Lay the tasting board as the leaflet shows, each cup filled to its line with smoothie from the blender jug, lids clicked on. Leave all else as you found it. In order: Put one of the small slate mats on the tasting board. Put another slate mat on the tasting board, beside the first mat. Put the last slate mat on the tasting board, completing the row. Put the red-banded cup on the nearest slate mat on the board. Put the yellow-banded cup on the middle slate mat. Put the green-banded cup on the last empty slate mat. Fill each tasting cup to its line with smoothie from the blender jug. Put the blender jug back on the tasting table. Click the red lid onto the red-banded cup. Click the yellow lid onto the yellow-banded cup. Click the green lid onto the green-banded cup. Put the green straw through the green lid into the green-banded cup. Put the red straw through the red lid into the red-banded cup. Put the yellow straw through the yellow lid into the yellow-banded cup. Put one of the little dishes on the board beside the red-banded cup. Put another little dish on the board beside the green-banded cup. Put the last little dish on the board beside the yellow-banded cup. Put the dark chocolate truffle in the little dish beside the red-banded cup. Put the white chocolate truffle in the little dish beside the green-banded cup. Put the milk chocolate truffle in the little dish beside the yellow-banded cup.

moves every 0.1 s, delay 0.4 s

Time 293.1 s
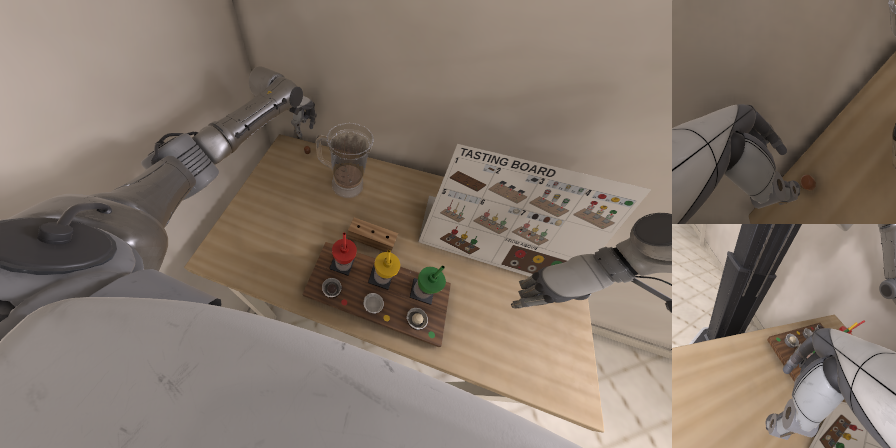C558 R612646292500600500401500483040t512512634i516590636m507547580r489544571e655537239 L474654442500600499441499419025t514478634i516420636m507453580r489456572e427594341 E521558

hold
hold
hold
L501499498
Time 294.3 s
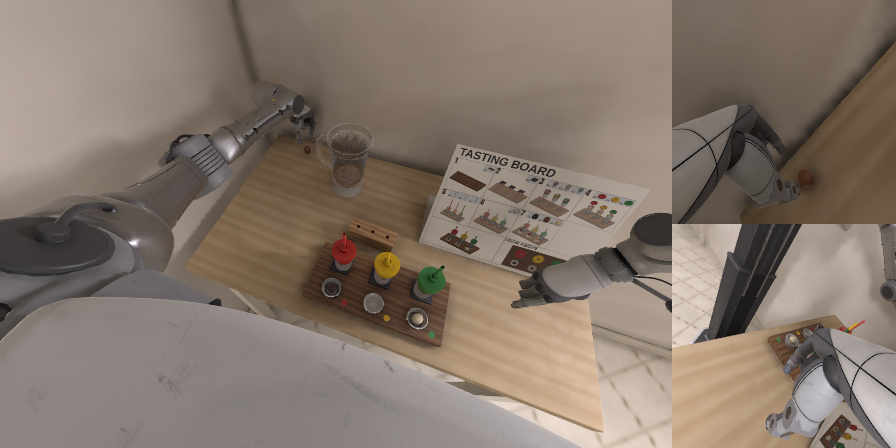C558 R612646292500600500401500483040t512512634i516590636m507547580r489544571e655537239 L473661444500600500441500419025t514478634i516420636m507453580r489456572e432595341 E521558

L498520498
L499518498
L499514498
L500506498
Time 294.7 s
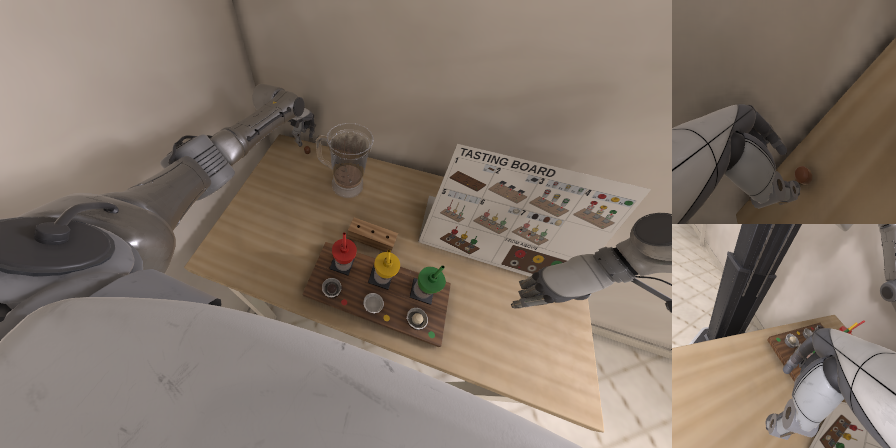C558 R612646292500600500401500483040t512512634i516590636m507547580r489544571e655537239 L473665444500600500441500420025t514478634i516420636m507453580r489456572e434595341 E521558

hold
L499498497
hold
Lt500498500i500503500
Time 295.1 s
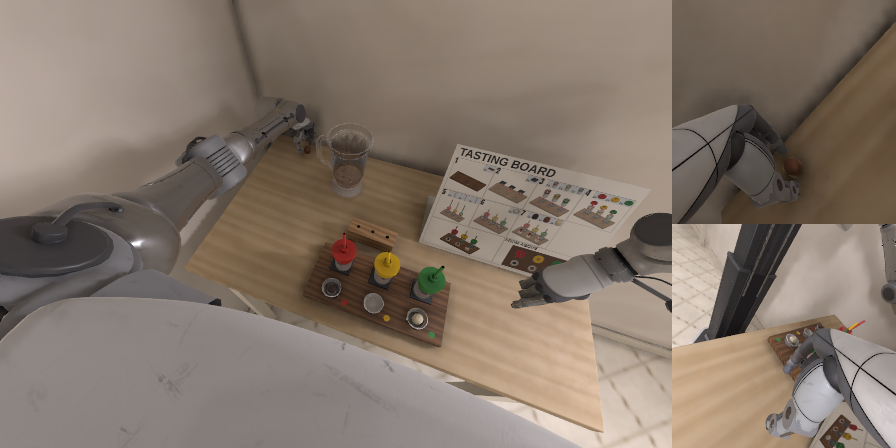C558 R612646292500600500401500483040t512512634i516590636m507547580r489544571e655537239 L472673443500600500441500420025t514478634i516420636m507453580r489456572e440596342 E521558

Lt501495500i500507500
Lt501492500i500509500
Lt502490500i501511500
Lt502490500i501507499
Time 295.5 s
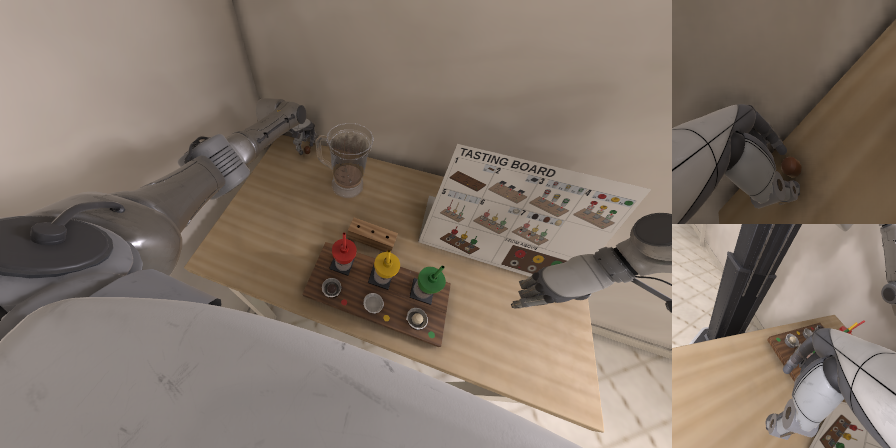C558 R612646292500600500401500483040t512512634i516590636m507547580r489544571e655537239 L472674444500600500441500420025t514478634i516420636m507453580r489456572e441596342 E521558

Lt501497500i501506500
Lt500499499i500505499r500500499
Lt500495498i501510497m500500497r500500497
Lt501489497i502512496
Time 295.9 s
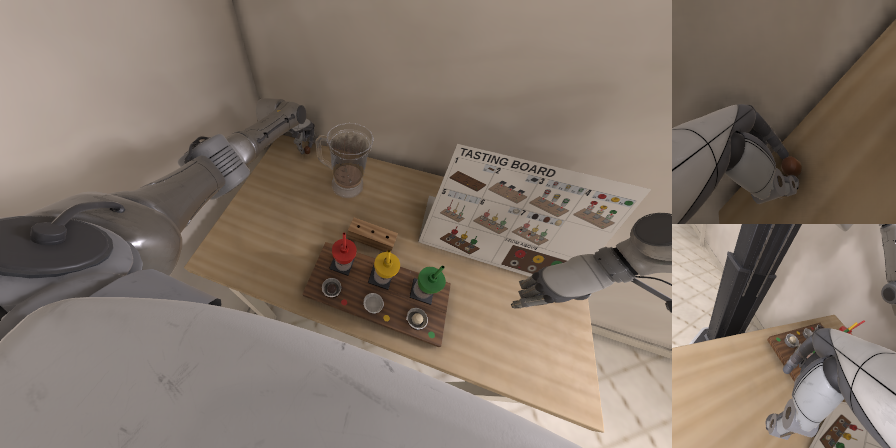C558 R612646292500600500401500483040t512512634i516590636m507547580r489544571e655537239 L472674444500600500441500419012t515470634i516430636m507453580r489456572e441596342 E521558

Lt501488497m500500496r500500497
L499496497t501487497i501510497m500500497r500500497
L500486497t501487497m500500497r500500497
L500472496t501487497m500500497r500500497
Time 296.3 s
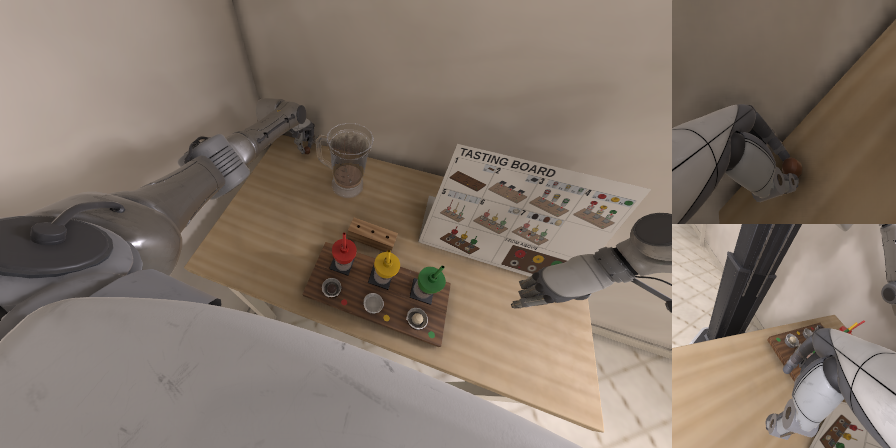C558 R612646292500600500401500483040t512512634i516590636m507547580r489544571e655537239 L472674444500600500441500419010t515469634i517434636m507453580r489456570e441596342 E521558

L502458494t501488497i502511497m500500497r500499497
L504449491
L506444490t501488497m500500497r500499497
L506443490e480485504
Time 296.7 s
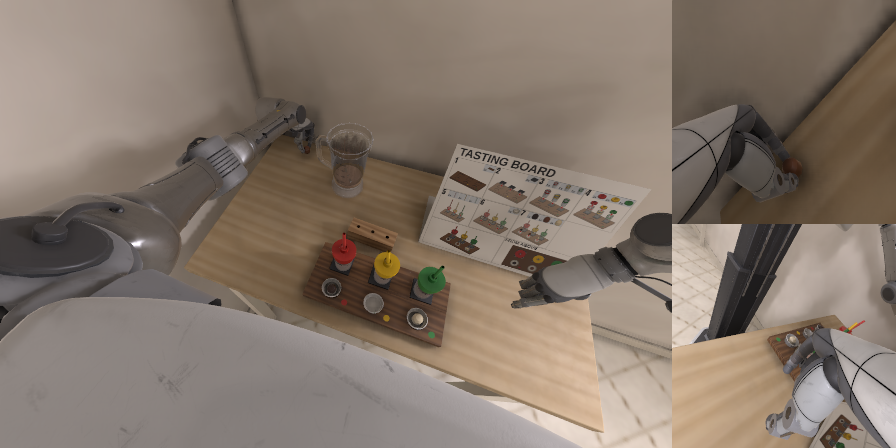C558 R612646292500600500401500483040t512512634i516590636m507547580r489544571e655537239 L472672443500600500441500419009t515469634i517434635m507452575r489456566e438596342 E521558

L506442491t501488497m500500497r500499498
L507442490499501500500
L508443489499506500500t501488497m500499498r500499499
L510444486499512499500
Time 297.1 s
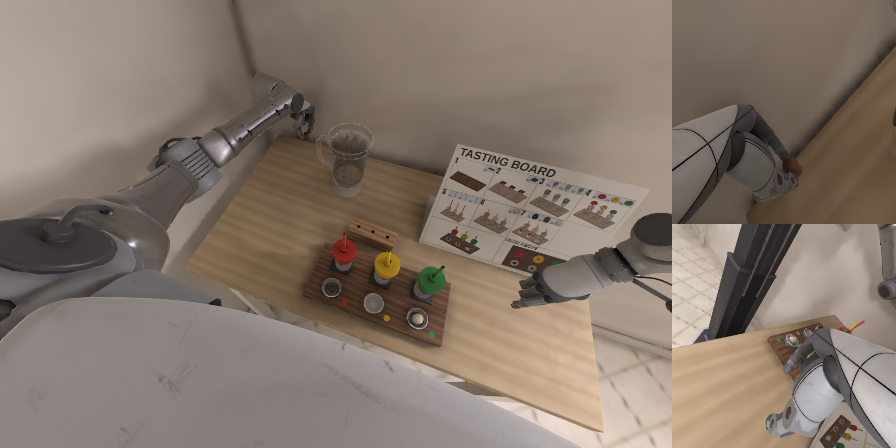C558 R612646292500600500401500483040t512512634i516590636m507547580r489544571e655537239 L474652441500600501441500419009t515468634i517434636m507452572r489455563e426595339 E521558

L514447479499516499500
L518452472499518500500
L524463464499519500500
L528473458499520499500
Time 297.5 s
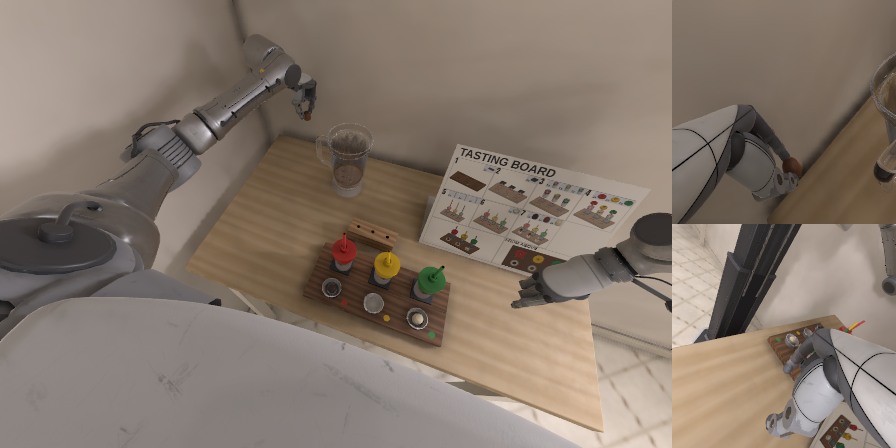C558 R612646292500600500401500483040t512512634i516590636m507547580r489544571e655537239 L477629437499600501438500421009t515468634i517434636m507452569r489454561e418588341 E521558

L530485455499520499500
L531494454499521500500
L531501454498521500500
L530503455498520500500
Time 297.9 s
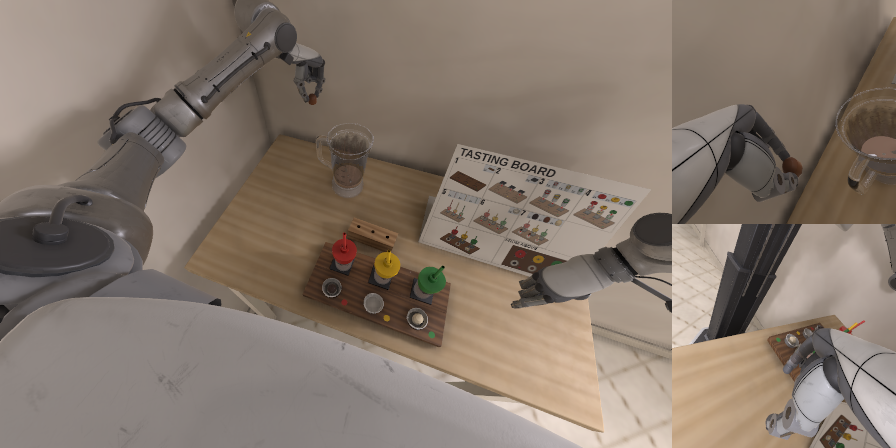C558 R612646292500600500401500483040t512512634i516590636m507547580r489544571e655537239 L485610426499600501421500438010t515468634i517434636m507451568r489454560e414581343 E521558

L529504456499520499500
L529504456499521499500
L527504455499521500500
L525504454499521500500
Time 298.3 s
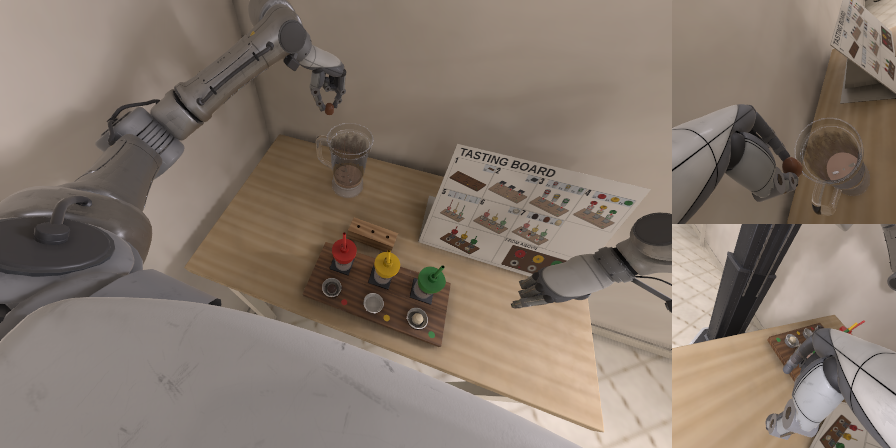C558 R612646292500600500401500483040t512512634i516590636m507547580r489544571e655537239 L498606408499600501407500464010t515468634i517434636m507451568r489454560e413582342 E521558

L523505452499520499500
L520505451499520500500
L516505450499520500500
L513506449499521500500
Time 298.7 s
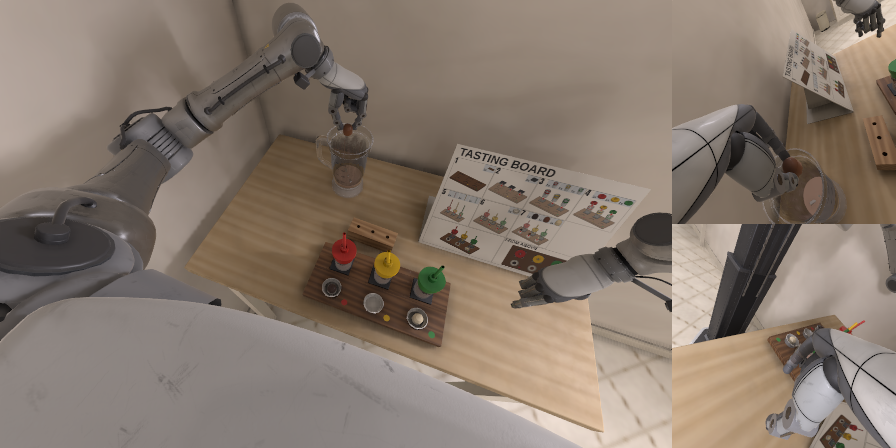C558 R612646292500600500401500483040t512512634i516590636m507547580r489544571e655537239 L510608389499600501400500492010t515468634i517434636m507451568r489454560e417585342 E521558

L510507447498521500500
L507507445498520499500
L504507443499520499500
L501508442499520500500
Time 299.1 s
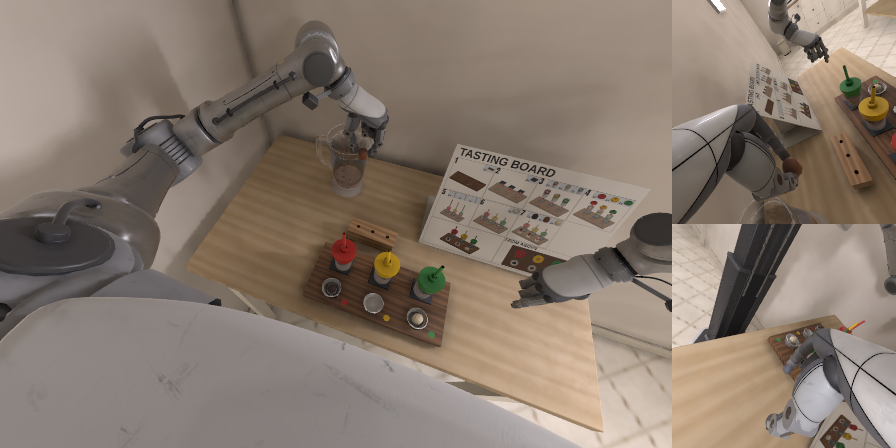C558 R612646292500600500401500483040t512512634i516590636m507547580r489544571e655537239 L519610369500600501402499521010t515468634i517434636m507451568r489454560e420588342 E521558

L500510442499520500500
L500513443499519500500
L501518445499518500500
L501525448499516500500
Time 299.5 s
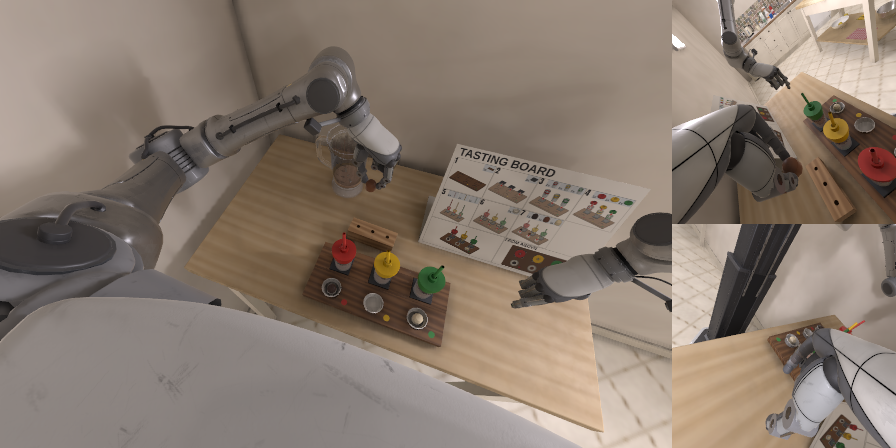C558 R612646292500600500401500483040t512512634i516590636m507547580r489544571e655537239 L522614347500600501412500548010t515468634i517434636m507451568r489454560e422592341 E521558

L501533453499510500500
L502539459499504500500
L503545465e502533473
L503548472e500532471
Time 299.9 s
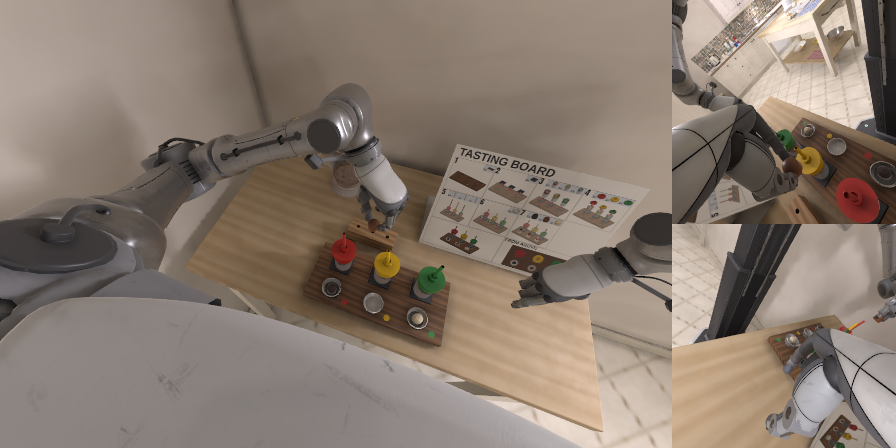C558 R612646292500600500401500483040t512512634i516590636m507547580r489544571e655537239 L523620324500600501429499570010t515468634i517434636m507451568r489454560e425597339 E521558

L502549478e499528472
L503547483
L502539487
L501528491
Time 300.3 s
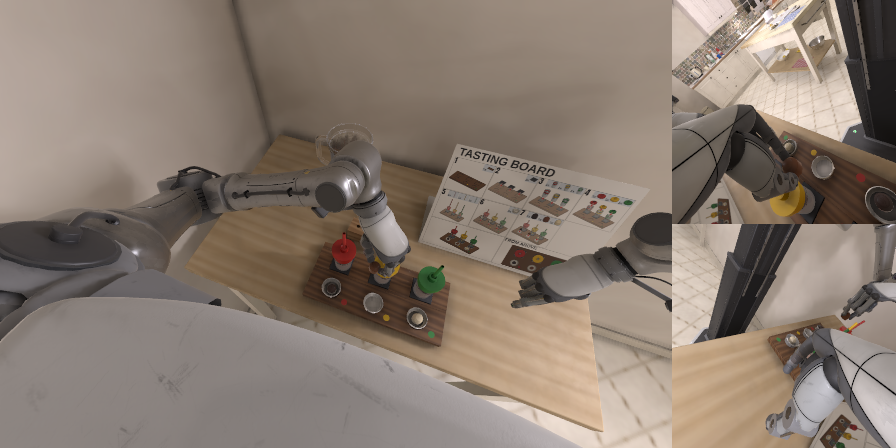C558 R612646292500600500401500483040t512512634i516590636m507547580r489544571e654537239 L524636306500600500435500576010t515468634i517434636m507451568r489454560e427609330 E521558

L500514495
L499504498
hold
hold
